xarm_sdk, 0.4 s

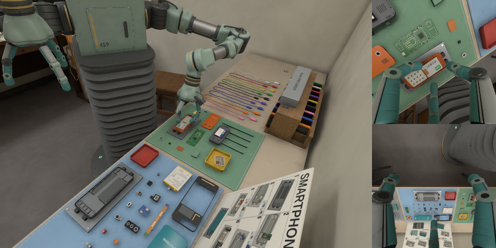R 390 -228 314, 0 0 -100, 0 100 0, 142, tips 0 -82 147, 71 41 147, -71 41 147. L 408 180 57, 13 -24 -96, 49 -82 27, 55, tips 0 36 147, 30 -18 147, -30 -18 147. Base. Camera 981 -130 584, -66 38 -65, 45 89 6
right.set_servo_cartesian([389.8, -228.5, 314.1, 180.0, -0.1, -180.0])
right.set_gripper_position(850)
right.move_thumb(0.0, -81.8, 146.7)
right.move_index(70.7, 40.8, 146.7)
right.move_middle(-70.7, 40.8, 146.7)
left.set_servo_cartesian([407.9, 180.3, 57.2, 164.1, 0.8, 30.7])
left.set_gripper_position(328)
left.move_thumb(0.0, 36.2, 146.8)
left.move_index(30.4, -17.6, 146.9)
left.move_middle(-30.2, -17.5, 146.9)
base.move(0.0, 0.0, 0.0)

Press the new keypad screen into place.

right.set_servo_cartesian([389.9, -228.7, 314.0, 180.0, 0.0, -180.0])
left.set_servo_cartesian([389.7, 212.9, 37.0, 179.0, -0.1, 30.0])
left.set_gripper_position(430)
left.move_thumb(0.0, 44.2, 146.6)
left.move_index(37.6, -22.2, 146.7)
left.move_middle(-38.2, -22.1, 146.7)
base.move(0.1, -0.1, 0.0)
